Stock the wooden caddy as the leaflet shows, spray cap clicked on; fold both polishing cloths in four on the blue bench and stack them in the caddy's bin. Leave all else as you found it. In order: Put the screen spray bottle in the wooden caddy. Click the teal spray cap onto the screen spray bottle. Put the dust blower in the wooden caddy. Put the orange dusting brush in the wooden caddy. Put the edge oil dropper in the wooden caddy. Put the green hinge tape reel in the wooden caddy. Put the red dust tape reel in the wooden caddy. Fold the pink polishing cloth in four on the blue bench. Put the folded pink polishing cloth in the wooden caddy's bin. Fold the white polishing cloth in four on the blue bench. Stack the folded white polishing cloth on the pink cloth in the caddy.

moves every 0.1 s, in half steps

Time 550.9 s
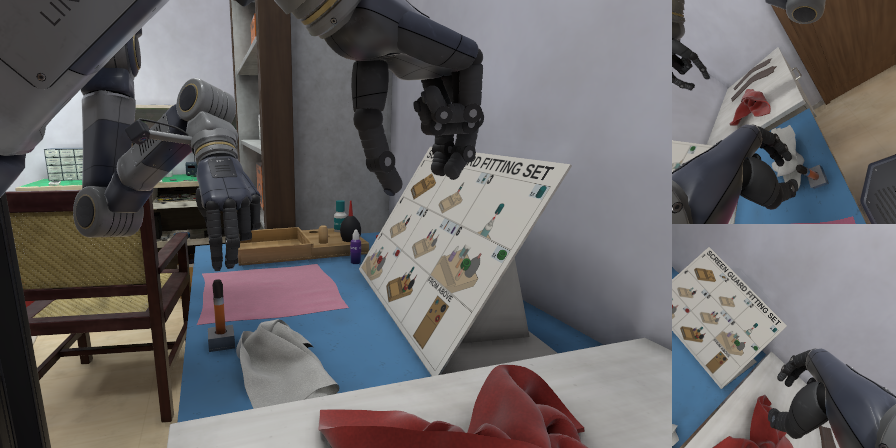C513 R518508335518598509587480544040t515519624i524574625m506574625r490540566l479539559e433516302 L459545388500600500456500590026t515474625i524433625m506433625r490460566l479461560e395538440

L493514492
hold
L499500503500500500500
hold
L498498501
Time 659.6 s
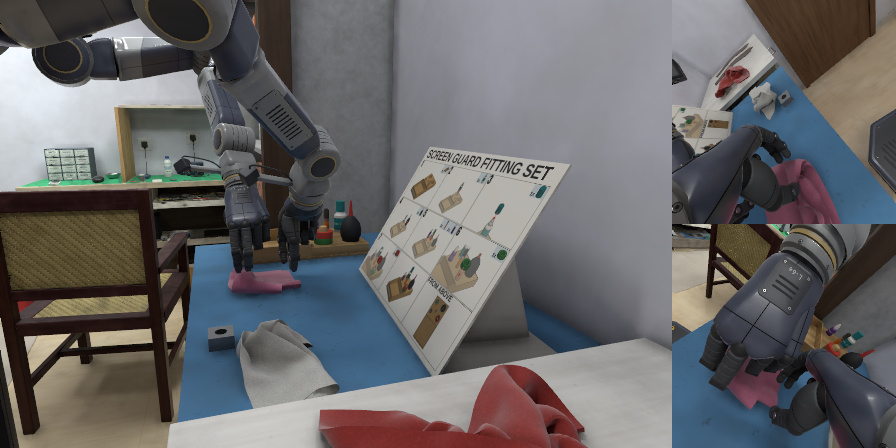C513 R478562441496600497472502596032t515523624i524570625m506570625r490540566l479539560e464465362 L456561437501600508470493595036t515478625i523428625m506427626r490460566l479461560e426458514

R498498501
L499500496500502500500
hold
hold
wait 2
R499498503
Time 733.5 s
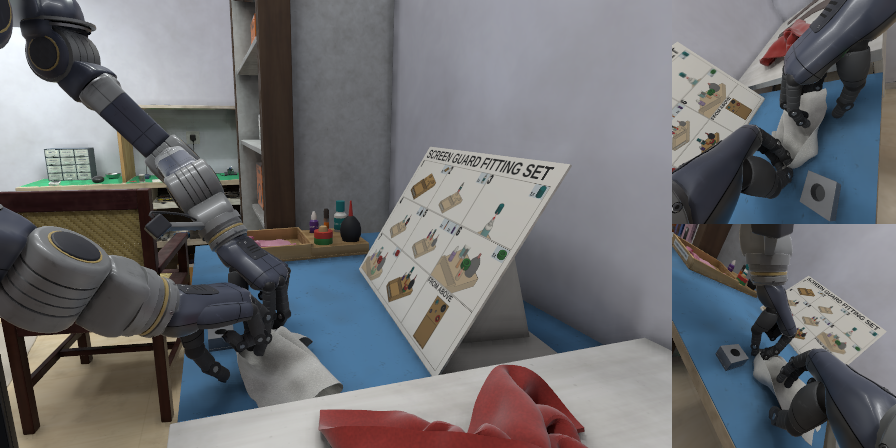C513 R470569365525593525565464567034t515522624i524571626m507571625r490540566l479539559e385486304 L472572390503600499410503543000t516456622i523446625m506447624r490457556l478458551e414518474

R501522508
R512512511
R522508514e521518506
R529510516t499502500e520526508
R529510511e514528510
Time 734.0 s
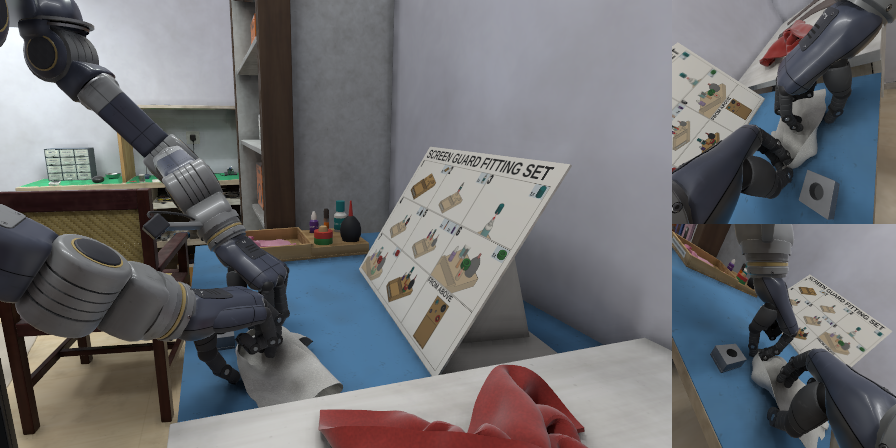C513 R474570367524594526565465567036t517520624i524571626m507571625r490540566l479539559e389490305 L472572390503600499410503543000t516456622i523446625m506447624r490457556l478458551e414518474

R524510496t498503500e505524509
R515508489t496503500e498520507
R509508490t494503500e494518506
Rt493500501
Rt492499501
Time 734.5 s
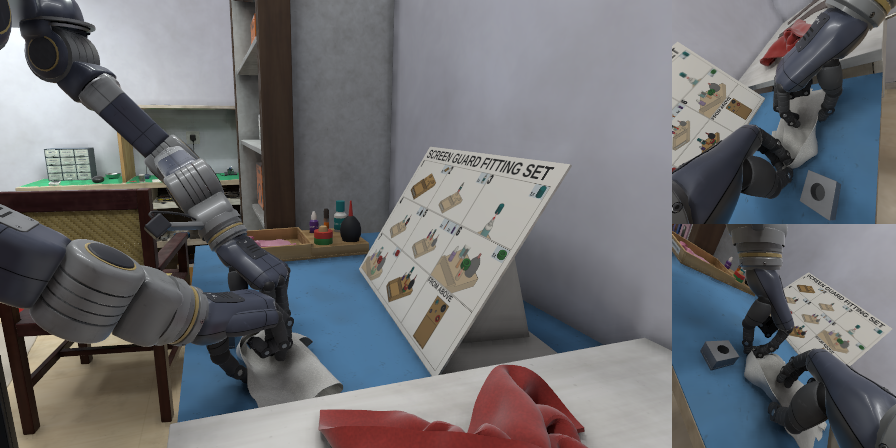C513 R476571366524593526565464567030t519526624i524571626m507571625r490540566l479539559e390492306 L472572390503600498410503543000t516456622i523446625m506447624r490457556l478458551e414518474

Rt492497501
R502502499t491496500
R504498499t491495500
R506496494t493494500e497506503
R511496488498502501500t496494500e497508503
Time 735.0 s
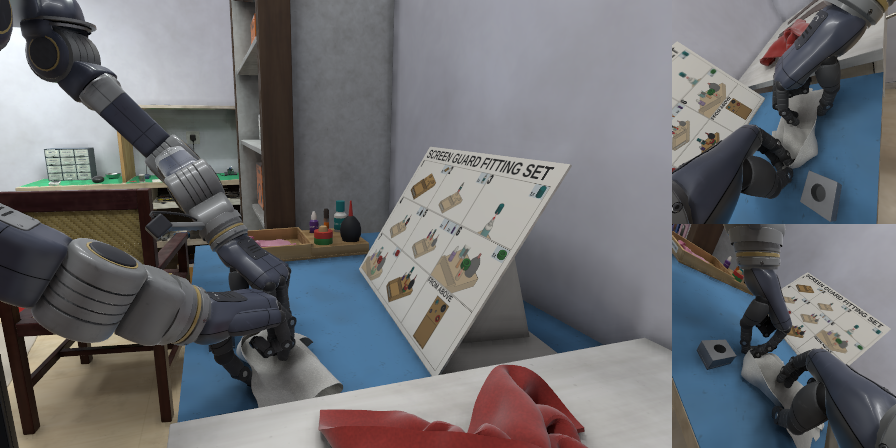C513 R478570365525593526565464567033t511524624i524571626m507571625r490540566l479539559e390492306 L472572390503600499410503543000t516456622i523446625m506447624r490457556l478458551e414518474

R513498483498506501500t498495500
R516498480498508501500t500496500
R520500478498508501500t501497500e505506503
R519500481498508501500t502498500e507504502
R516500484497510503500t502499500e512494498
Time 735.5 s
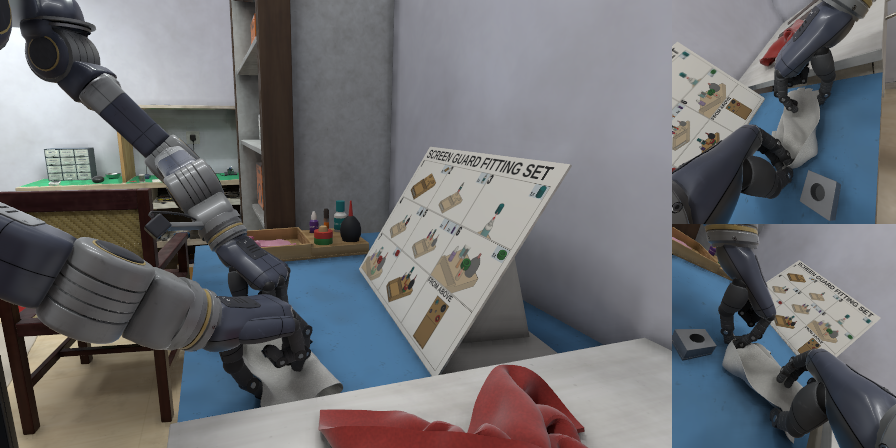C513 R483570359525594522571467563036t513520624i524571626m507571625r490540566l479539559e390493306 L472572390503600499410503543000t516456622i523446625m506447624r490457556l478458551e414518474

R516500484497510503500e516490497
R514500485496508501500t501500500e512494498
R509500489498506501500e504502501
R505500490e499506503
Rt499500501
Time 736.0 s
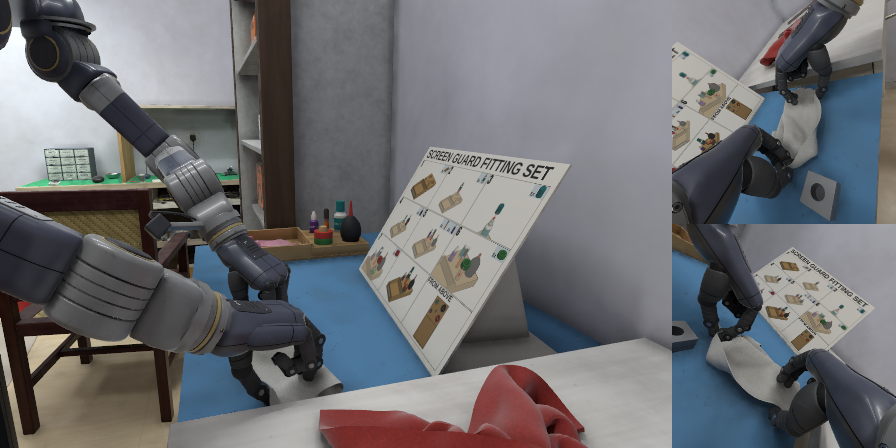C513 R486571356524595519575469559035t515521624i524571626m507571625r490540566l479539559e393492306 L472572390503600498410503543000t516456622i523446625m506447624r490457556l478458551e414518474

hold
hold
R499500503t499500500
R499500503498500501500t500504499i500498499m499498499
R498502501496500506500t500510498i499495499m499496499r500500498l500500499
R496502501494500508500t501515496i499493498m499493498r500500497l501500497
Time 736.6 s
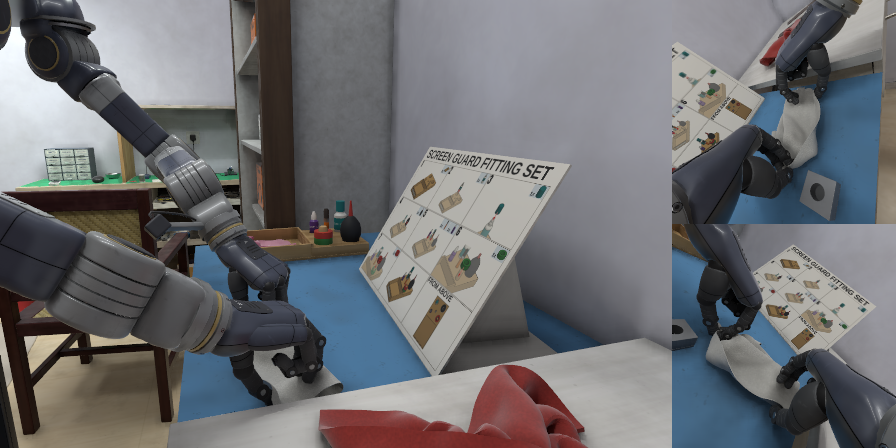C513 R486571355522596518575472559029t515525624i524569625m506569625r490540566l479539559e395489305 L472572390503600499410503543000t516456622i523446625m506447624r490457556l478458551e414518474

R496500501494500506500t501516496i499493499m500493498
R496500499495500504500t501512497i499494499m500494498r500500497l501501497
R496498499496500506500m500496499r500500497l501500498
R496500499496500506500t500504499i500496499m500496499r500500497l500500498
R496500501496500506500t499490504i501504502m500503503r500500504l500499504e515490499
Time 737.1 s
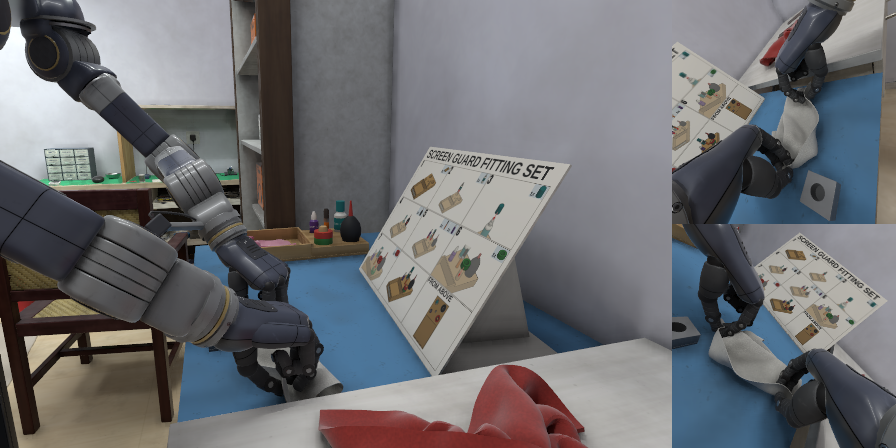C513 R485572355517598513577479561003t516542620i522560623m506561622r490540561l479540555e401483304 L472572390503600499410503543000t516456622i523446625m506447624r490457556l478458551e414518474

Ri501505502m500505503e508494499
R498498501498500501500t499497502i500501501m500501501r500500503l500500503
Rt499497501i500498500m500498500r500500502l500500502
Rt500504499r499500500l500501500
Rt501509497i500496499m500496499r500501498l500501498
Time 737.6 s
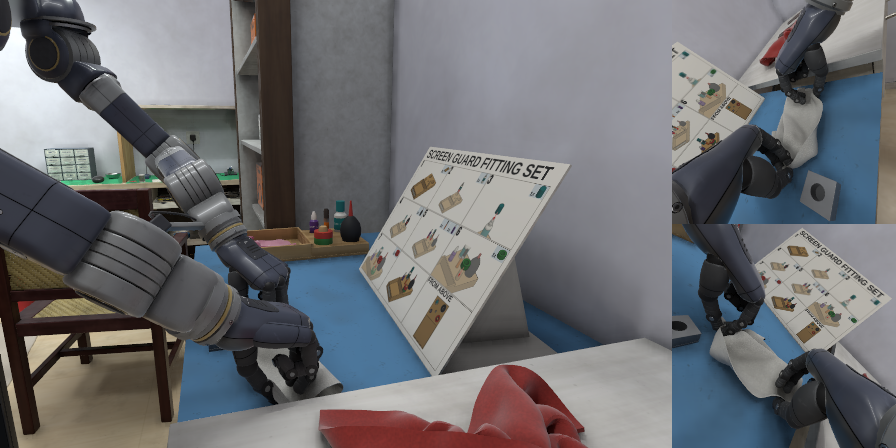C513 R485572355515598512577481561013t515534624i523562625m506562625r490540566l479539559e402482304 L472572390503600499410503543000t516456622i523446625m506447624r490457556l478458551e414518474

Rt500498501i501500501m500500501r500500499l500500499
Ri500502501r500500501l500499501
R496498499497500503500t500499501i500499500m500499500r500500501l500499501
R495496497496500506500t500502501i500495500m500496500r500500501l500500501
R494498500t500504499i500497499m500498499
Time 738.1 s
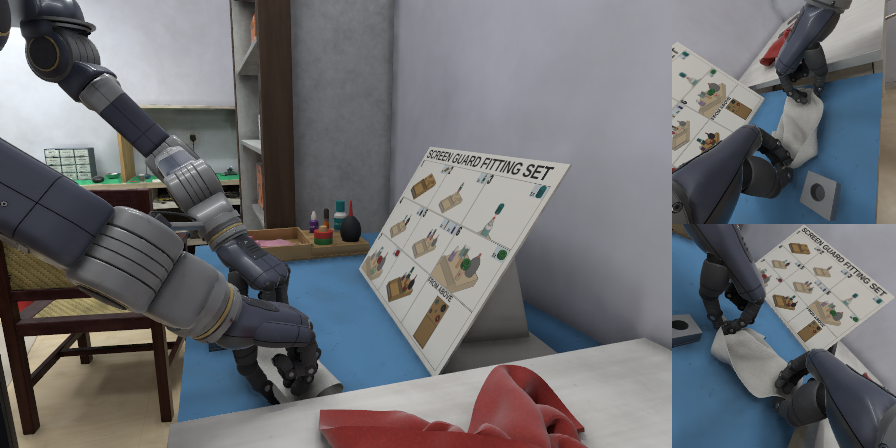C513 R484572354513599510578484561008t515536624i524560625m506560625r490540565l478539559e404479303 L472572390503600499410503543000t516456622i523446625m506447624r490457556l478458551e414518474

R494500500t499500500i500499500m500499500
R493500498t500504500i500495500m500496500
R495498497t500503501i500497501m500496501
Ri500495500m500496500
Rt500505500i500494500m500495500
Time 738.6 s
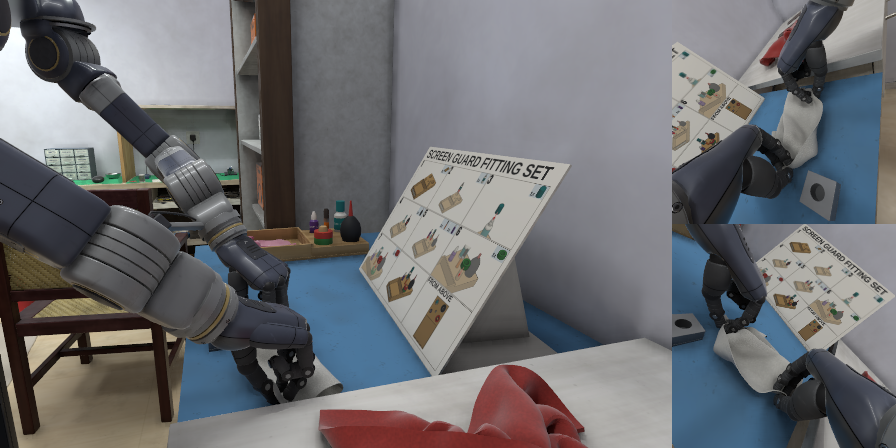C513 R484572354512599510578484561000t515540625i524555626m506555625r490540566l478539559e403479303 L472572390503600499410503543000t516456622i523446625m506447624r490457556l478458551e414518474

Rt500506500m500495500
Ri500493499m500495500
Rt500506499m500494499
Rt500509498i498493498m500495498
Rt501517495i497491497m500492496r500500498l501501498
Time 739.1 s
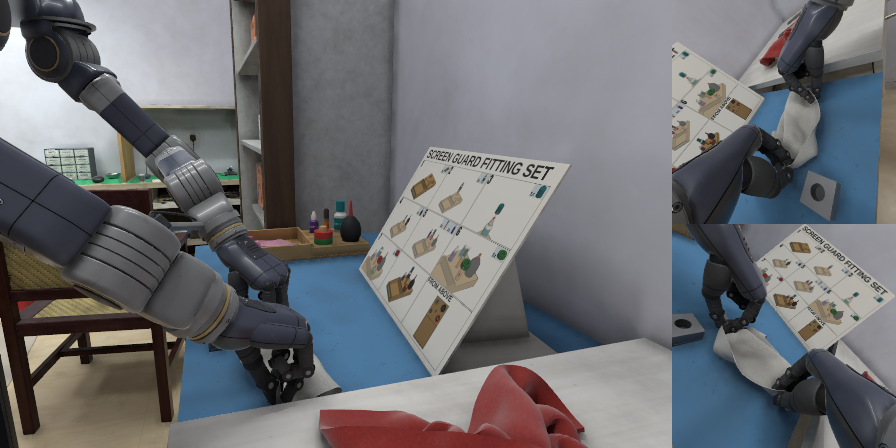C513 R484572354512599510578484561000t515540626i525551626m506552627r490540566l478539559e403479303 L472572390503600499410503543000t516456622i523446625m506447624r490457556l478458551e414518474

Rt502524491i496488495m499489494r500500497
Rt502524491m499488494l501501497
Rt502524491r500500497
Rr500500497l500500498
Rl500500498
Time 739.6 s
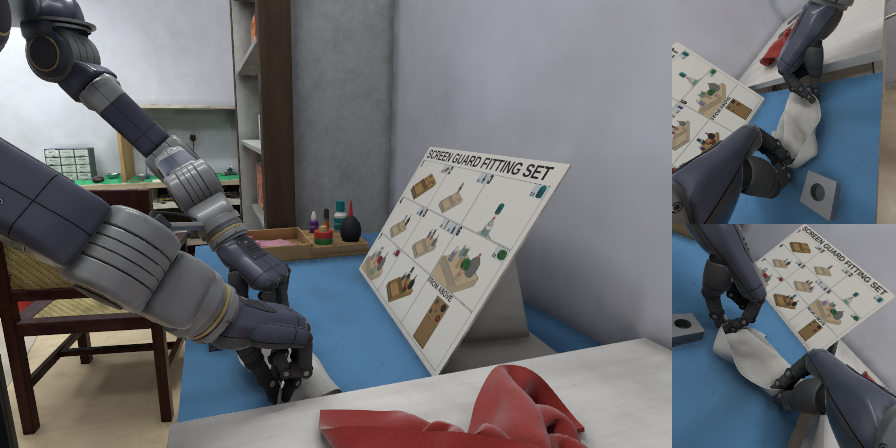C513 R484572354512599510578484561000t516542626i527548625m509551627r490540562l479540556e403479303 L472572390503600499410503543000t516456622i523446625m506447624r490457556l478458551e414518474

Rt501524491r500500497l500500498 Lt501491497
Rt502526490i493490496m496487493l500501498e490514501 Lt501487495i499509497m500506498
Rr500501497l500501498e482524502 Lt501487494m500506497
Ri494488495l500501498e478530503 Lt501487494m500507497
Rl500501498e477536506 Lt501486494i498509496
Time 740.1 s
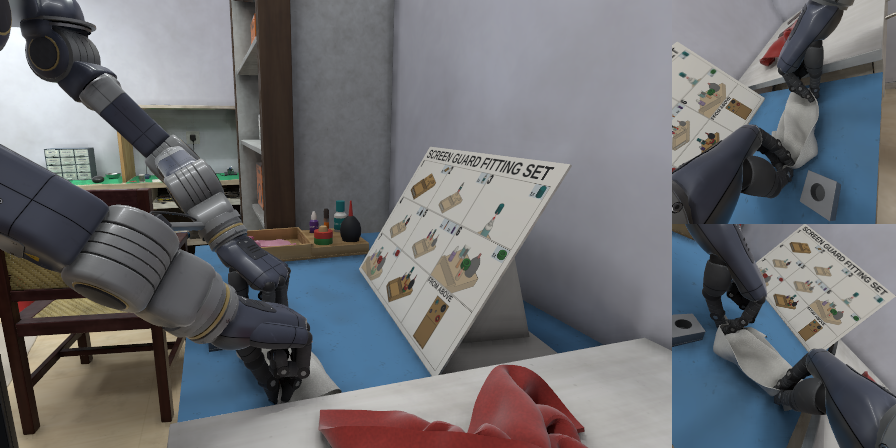C513 R484572354512599510578484561000t515542626i523550626m508551627r490541558l478541553e400483304 L472572390503600499410503543000t516456622i524446625m506449623r490457556l478458551e414518474

Rr500501499e475536506
Re473538509
Rr499501499e470542512 L498496501
R497478503r499501499 L499476504
R498454507 L500452506
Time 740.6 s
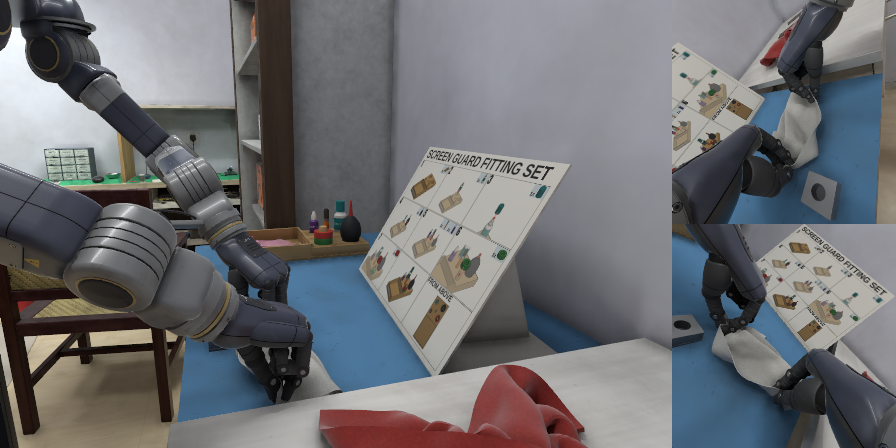C513 R484570354512599510578484561000t515542626i525549625m508551627r490542556l478542551e393491305 L472570390503600499410503543000t516455622i524446625m506449623r490457556l478458551e414518475

R503432516498500501500r500501499 L503430516500496500500
R507418527498502501500 L505416528500492500500
R510414537499504503500 L512412540500488500500e520478521
R513418546497504505500 L514414548501486502500
R517422551497504505500e565404510 L517420556501484502500
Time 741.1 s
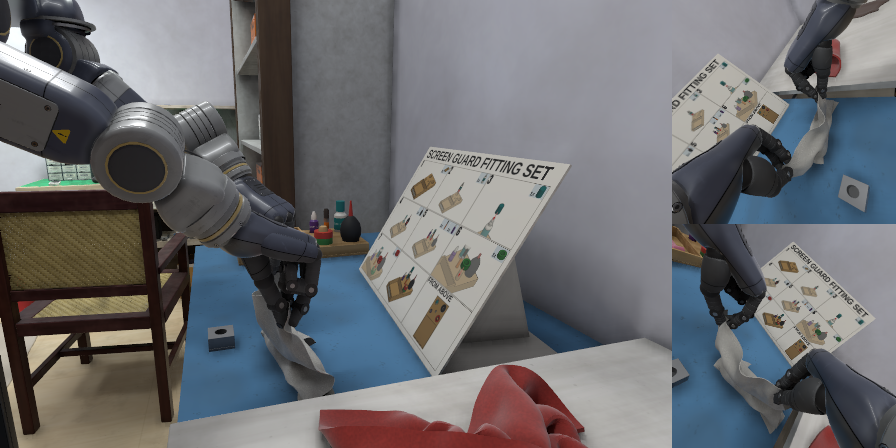C513 R486549361510599508579487560000t515542626i525549625m508550626r490543556l478542551e404467302 L475549398503600499407503535000t516455622i524446625m506449623r490457556l478458551e418514480

R519426555497506503500e561416519 L518424559501484502500
R518428559497506505500e560422526 L520426565501484502500
R519430563497506505500 L519430568501482502500
R520436567497506505500e552460529 L519436570503482501500
R523436568499504503500e546488525 L522436571503484501500
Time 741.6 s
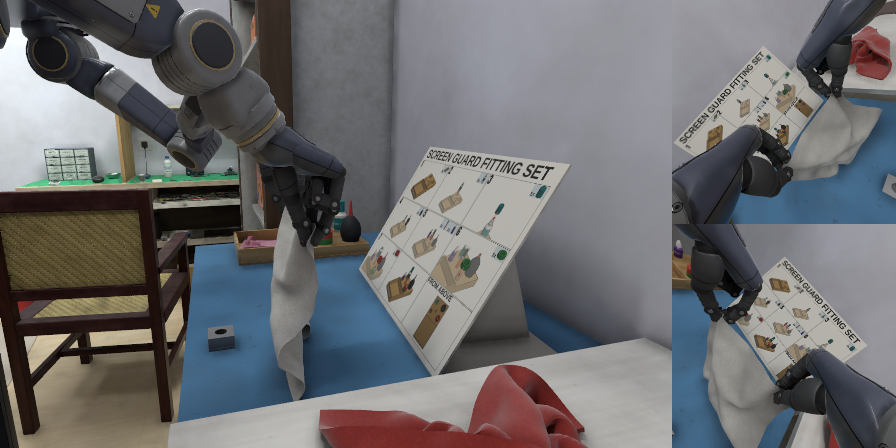C513 R492530377506600504582493556000t516542626i525549625m508550626r490543556l478542551e419448309 L481529416502600499402502520000t516455622i524446625m506450623r490457556l478458551e421509487

R524440570497504503500e546512518 L523440575501484502500
R524446572497506505500e558520527 L524444576501484502500
R526450576497506505500e564520533 L525448580501484502500
R528454577497504503500e569526542 L526454582500484500500
R527462582497504505500e570516550 L527462586500484500500
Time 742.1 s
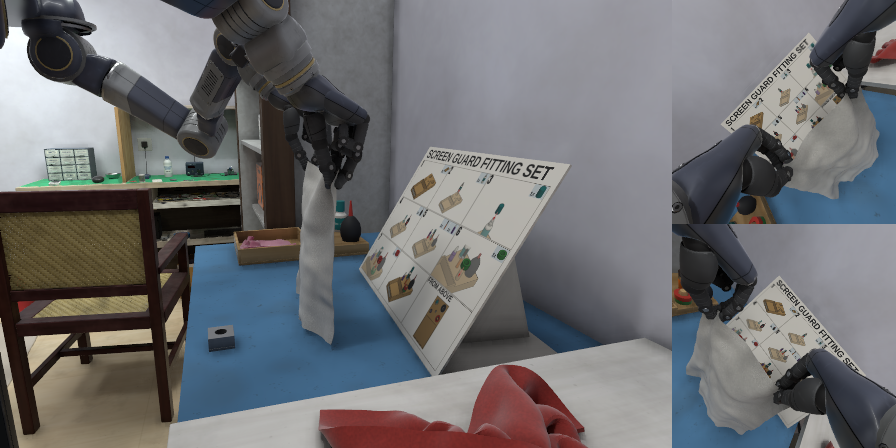C513 R500516397502600501585497553000t516542626i525550626m508550626r490543556l478542551e435452317 L488514437500600500400500504000t516455622i524446625m506450623r490457556l478458551e423502496

R528468583497506505500e572508562 L526466588501484502500
R528474583e569520567 L526474590501488502500
R528482583 L528482590
R524492572 L524490576
R517496556 L516496560
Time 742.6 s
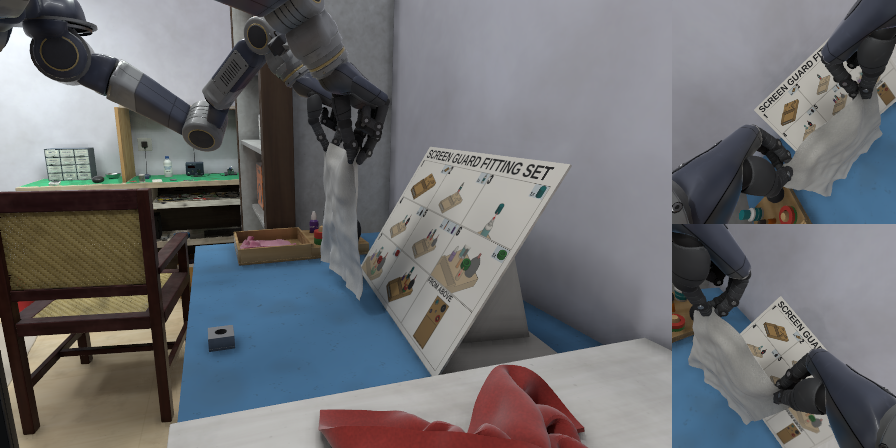C513 R509510419500600500586500550000t516542626i525550626m508550626r490543556l478542551e452455334 L496509461499600500400499496000t517454622i524446625m506450623r490457556l478458551e422499505

R508498529 L508498535
R501498508
hold
hold
hold
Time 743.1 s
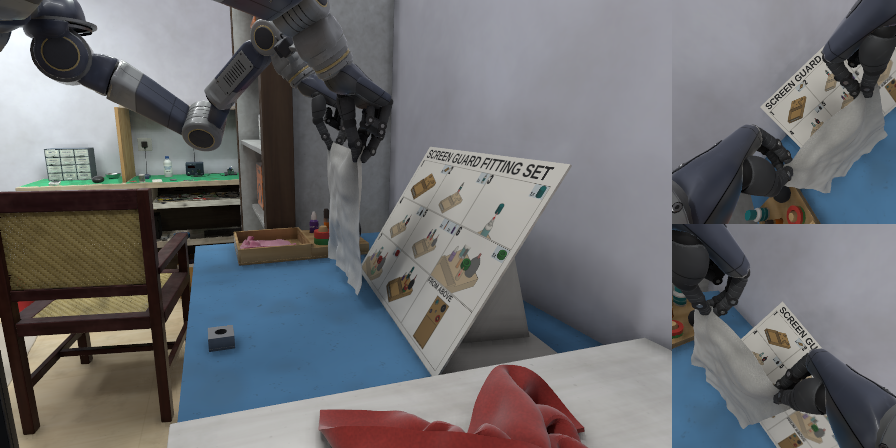C513 R510510423500600500586500550000t516542626i525550626m508550626r490543556l478542551e454455338 L498508465500600500400500496000t517455622i524446625m506450623r490457556l478458551e421499507

hold
hold
hold
hold
hold
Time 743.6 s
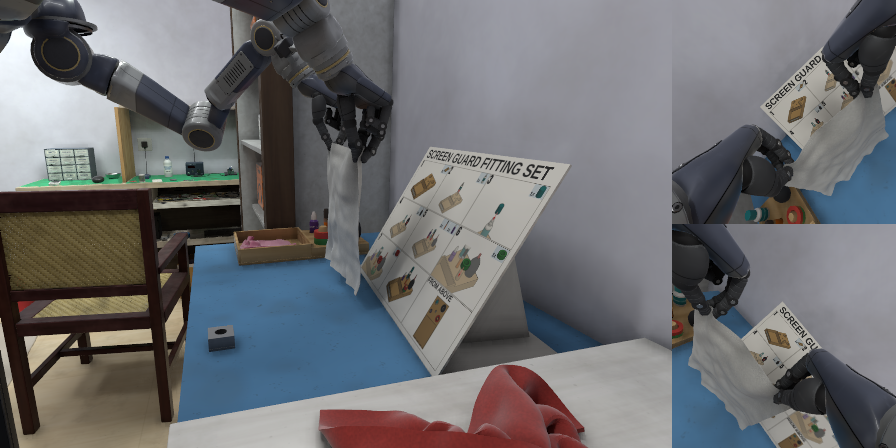C513 R510510423500600500586500550000t516542626i525550626m508550626r490543556l478542551e454455338 L498508465500600500400500496000t517455622i524446625m506450623r490457556l478458551e421499507

hold
hold
hold
hold
hold
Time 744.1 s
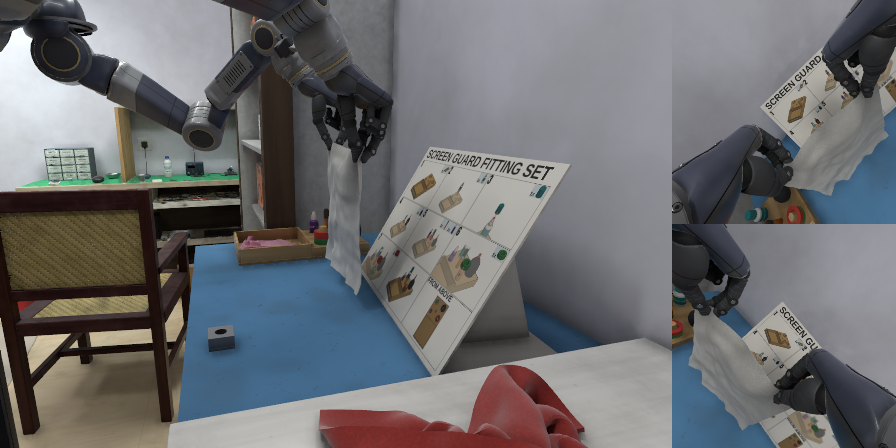C513 R510510423500600500586500551000t516542626i525550626m508550626r490543556l478542551e454455338 L498508465500600500400500496000t517455622i524446625m506450623r490457556l478458551e421499507

hold
hold
hold
hold
hold
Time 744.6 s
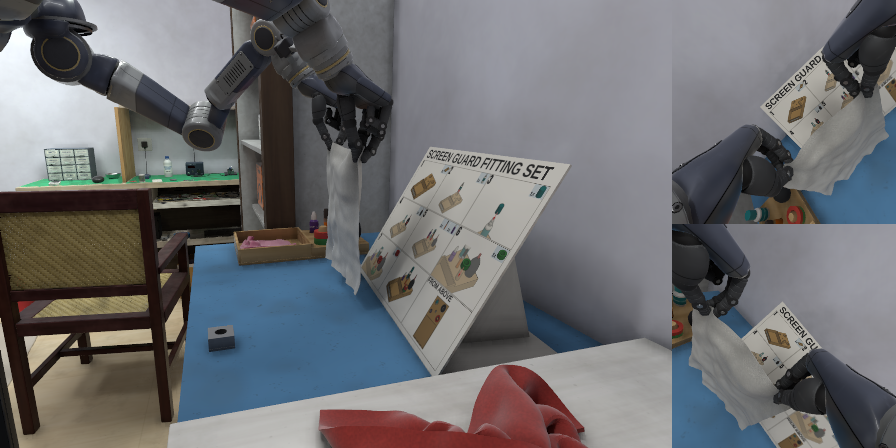C513 R510510423500600500586500551000t516542626i525550626m508550626r490543556l478542551e454455338 L498508465500600500400500496000t517455622i524446625m506450623r490457556l478458551e421499507

hold
hold
hold
hold
hold
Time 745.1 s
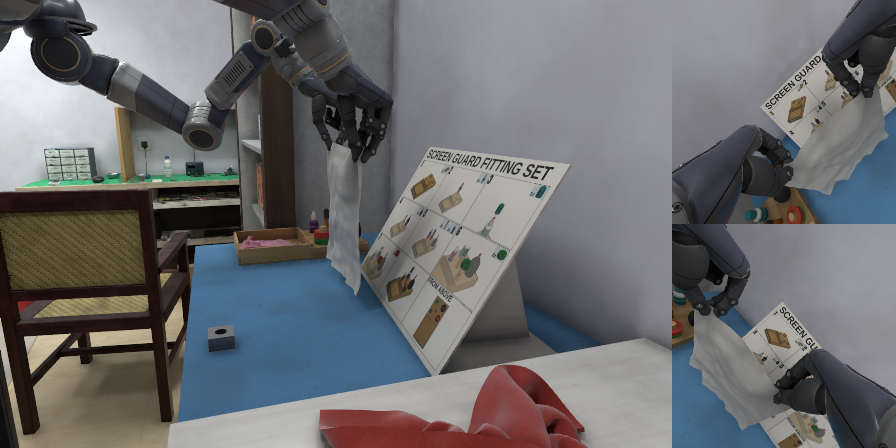C513 R510510423500600500586500550000t516542626i525550626m508550626r490543556l478542551e454455338 L498508465500600500400500496000t517455622i524446625m506451623r490457556l478458551e421499507

hold
hold
hold
hold
hold
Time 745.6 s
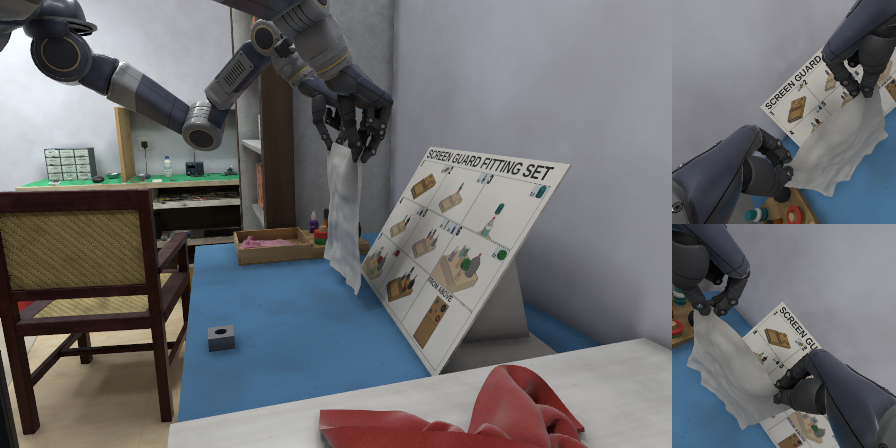C513 R510510423500600500586500551000t516542626i525550626m508550626r490543556l478542551e454455338 L498508465500600500400500496000t517455622i524446625m506451623r490457556l478458551e421499507

hold
hold
hold
hold
hold
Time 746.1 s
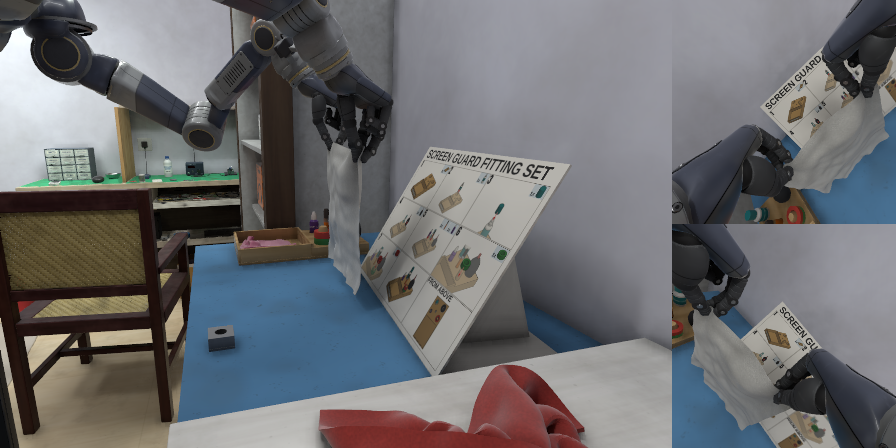C513 R510510423500600500586500550000t516542626i525550626m508550626r490543556l478542551e454455338 L498508465500600500400500496000t517455622i524446625m506451623r490457556l478458551e421499507

hold
hold
hold
hold
hold
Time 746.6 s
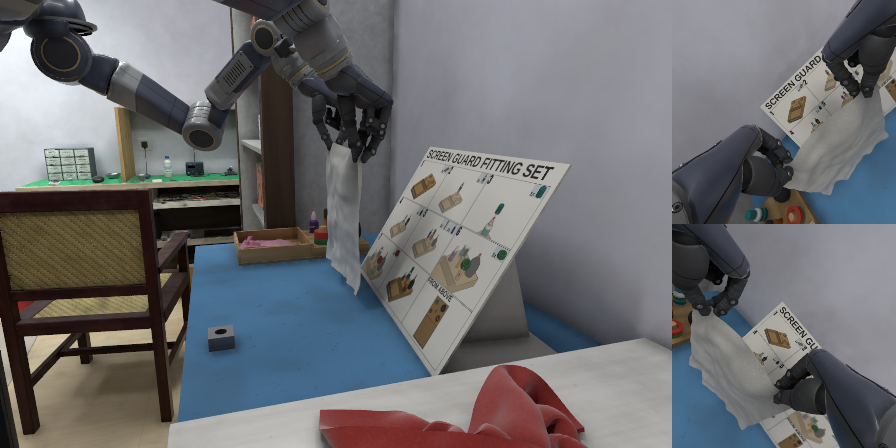C513 R510510423500600500586500551000t516542626i525550626m508550626r490543556l478542551e454455338 L498508465500600500400500496000t517455622i524446625m506451622r490457556l478458551e421499507

hold
hold
hold
hold
hold
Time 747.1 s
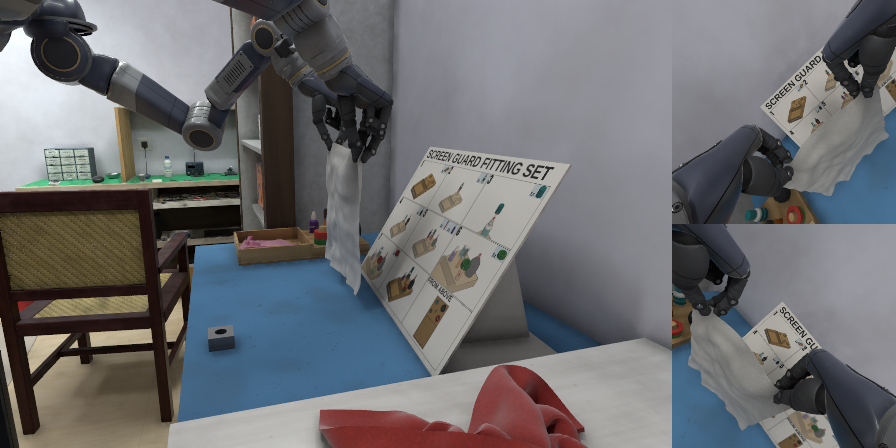C513 R510510423500600500586500551000t516542626i525550626m508550626r490543556l478542551e454455338 L498508465500600500400500496000t518455622i524446625m506451622r490457556l478458551e421499507

hold
hold
hold
hold
hold
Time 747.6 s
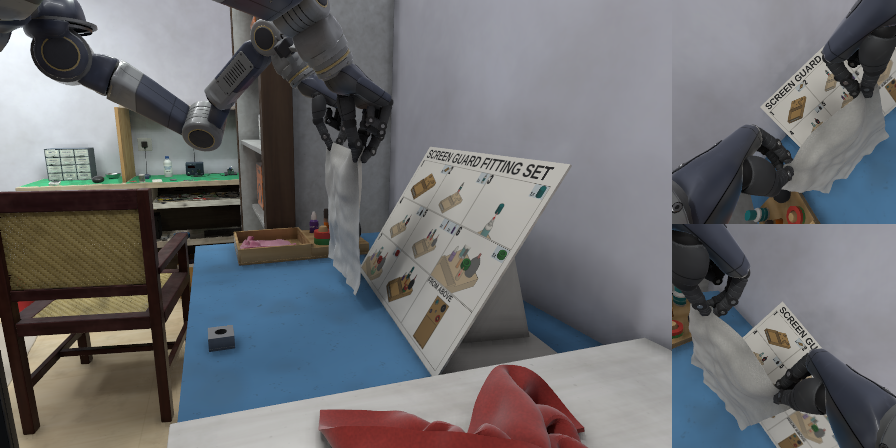C513 R510510423500600500586500551000t516542626i525550626m508550626r490543556l478542551e454455338 L498508465500600500400500496000t518455622i524446625m506451622r490457556l478458551e421499507

hold
hold
hold
hold
hold
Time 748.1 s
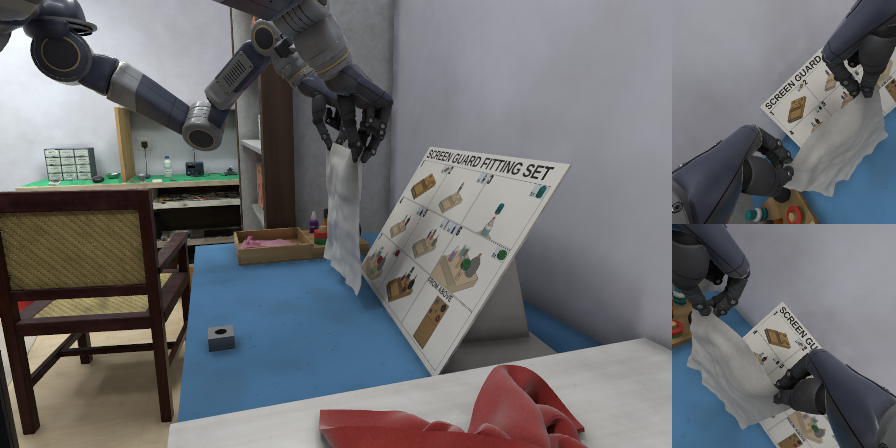C513 R510510423500600500586500551000t516542626i525550626m508550626r490543556l478542551e454455338 L498508465500600500400500496000t518455622i524446625m506451622r490457556l478458551e421499507

hold
hold
hold
hold
hold
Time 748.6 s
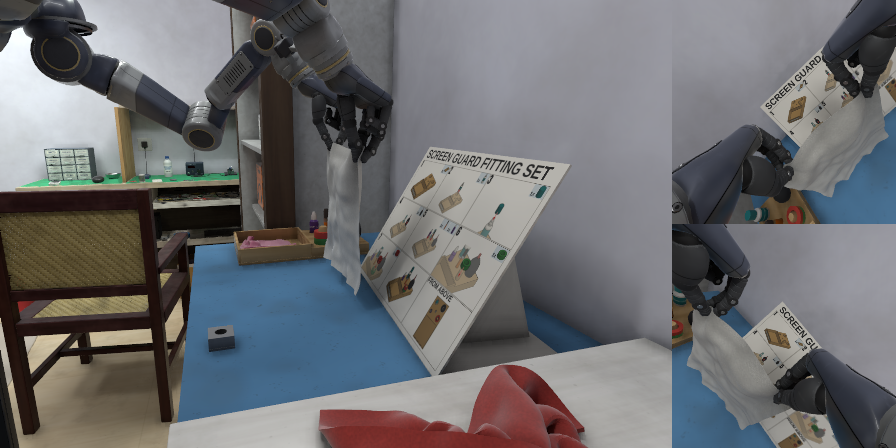C513 R510510423500600500586500551000t516542626i525550626m508550626r490543556l478542551e454455338 L498508465500600500400500496000t518455622i524446625m506451622r490457556l478458551e421499507

hold
hold
hold
hold
hold
